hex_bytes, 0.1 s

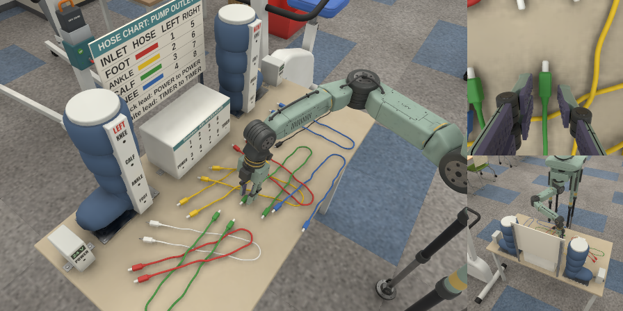R 59 885 602, -9 99 -10, -74 0 67, 27. Base. Camera 913, 1 76 65, 100 -2 0

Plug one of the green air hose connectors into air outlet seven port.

7FF7FE80A800800800C5D800800800
